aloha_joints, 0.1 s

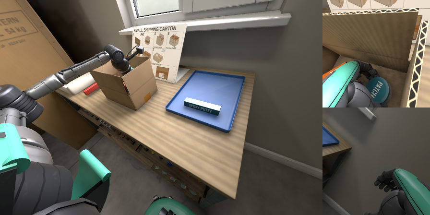R joints 52 63 -17 121 54 -72 28, 587 -271 132, 26 4 -96, 95 16 26, 61, tips 15 9 124, 21 85 125, 4 85 126, -12 85 122, -27 87 109. L joints 117 88 -97 100 79 -74 63, 527 463 44, -9 -34 -94, -68 -67 30, 51, tips 15 -13 124, 24 -79 125, 6 -80 125, -10 -42 56, -22 -41 51. Torso joints 120. Base. Head 34 31. Camera 204 51 372, 52 49 -70, 54 -82 -17
[2.042, 1.531, -1.700, 1.751, 1.372, -1.299, 1.103, 0.53, 0.015, -0.013, 0.124, 0.024, -0.079, 0.125, 0.006, -0.080, 0.125, -0.010, -0.042, 0.056, -0.022, -0.041, 0.051, 0.906, 1.091, -0.292, 2.108, 0.951, -1.264, 0.490, 0.64, 0.015, 0.009, 0.124, 0.021, 0.085, 0.125, 0.004, 0.085, 0.126, -0.012, 0.085, 0.122, -0.027, 0.087, 0.109, 0.120, 0.000, 0.000, 0.000, 0.602, 0.535]

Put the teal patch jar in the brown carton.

[2.040, 1.532, -1.700, 1.753, 1.369, -1.297, 1.105, 0.38, 0.016, -0.027, 0.122, 0.023, -0.072, 0.124, 0.006, -0.073, 0.123, -0.010, -0.043, 0.056, -0.021, -0.041, 0.051, 0.905, 1.092, -0.291, 2.108, 0.951, -1.264, 0.490, 0.63, 0.015, 0.009, 0.124, 0.021, 0.085, 0.125, 0.004, 0.085, 0.126, -0.012, 0.084, 0.122, -0.027, 0.087, 0.109, 0.120, 0.000, 0.000, 0.000, 0.601, 0.535]
